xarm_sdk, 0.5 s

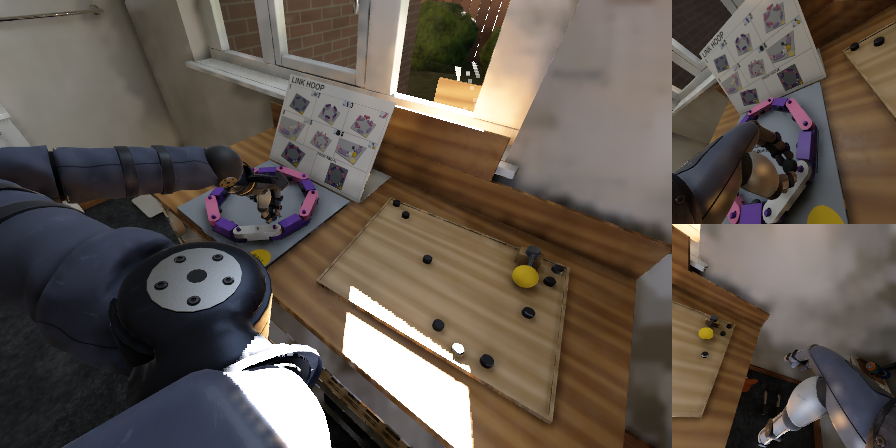R 500 -97 1061, 0 0 -100, 100 0 0, 96, tips 15 -12 123, 21 106 124, 4 106 125, -13 107 122, -28 104 102. L 261 596 822, 0 0 -100, -76 -65 0, 14, tips 15 -29 125, 24 -59 125, 6 -58 125, -10 -42 56, -22 -41 51. Head 56 43. Camera 97 69 1284, 41 60 -68, 83 -56 0
right.set_servo_cartesian([499.9, -96.9, 1061.3, -179.9, 0.0, 89.9])
right.set_gripper_position(850)
right.move_thumb(14.9, -12.0, 123.1)
right.move_index(21.1, 105.6, 124.2)
right.move_middle(3.9, 106.3, 125.3)
right.move_ring(-12.5, 106.7, 121.6)
right.move_little(-28.1, 104.4, 102.2)
left.set_servo_cartesian([260.7, 595.5, 821.6, 179.8, 0.1, -49.3])
left.set_gripper_position(126)
left.move_thumb(15.0, -29.4, 124.6)
left.move_index(23.9, -59.2, 125.2)
left.move_middle(6.0, -58.0, 125.5)
left.move_ring(-9.7, -42.3, 56.4)
left.move_little(-21.8, -41.1, 51.2)
head.move(55.8, 43.2)

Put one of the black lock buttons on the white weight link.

right.set_servo_cartesian([499.8, -96.8, 1061.1, -179.9, 0.0, 89.9])
left.set_servo_cartesian([261.8, 596.0, 810.8, 180.3, -0.2, -49.3])
left.set_gripper_position(0)
left.move_thumb(16.0, -42.3, 121.0)
left.move_index(22.5, -52.9, 123.2)
left.move_middle(5.6, -51.6, 122.7)
left.move_ring(-9.9, -42.0, 56.3)
left.move_little(-21.1, -40.3, 52.0)
head.move(55.6, 43.3)
